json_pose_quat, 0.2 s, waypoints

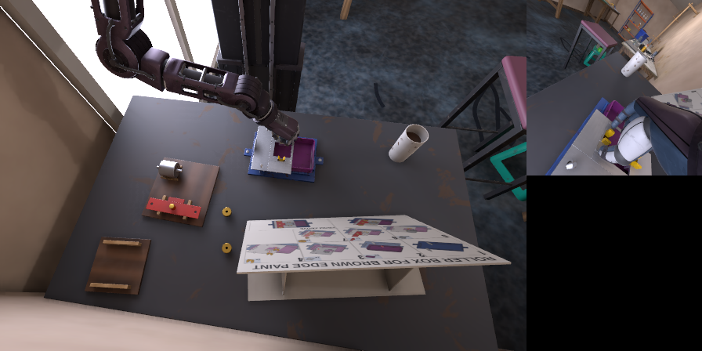R 161 102 54, 0 -1 -100, 4 100 -1, 19, tips 13 18 105, 13 63 105, 6 36 62, -8 34 54, -18 33 50. Base. Camera 575 107 694, -41 -7 -91, -14 99 -1
{"arm": {"position": [0.161, 0.102, 0.054], "rotation": [0.002, -0.019, -1.000, 0.006], "gripper": 0.019, "thumb": [0.013, 0.018, 0.105], "index": [0.013, 0.063, 0.105], "middle": [0.006, 0.036, 0.062], "ring": [-0.008, 0.034, 0.054], "little": [-0.018, 0.033, 0.050]}, "base": [0.000, 0.000, 0.000]}

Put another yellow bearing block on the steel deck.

{"arm": {"position": [0.162, 0.102, 0.072], "rotation": [0.002, -0.024, -1.000, 0.005], "gripper": 0.015, "thumb": [0.013, 0.023, 0.104], "index": [0.013, 0.059, 0.105], "ring": [-0.008, 0.034, 0.055]}}
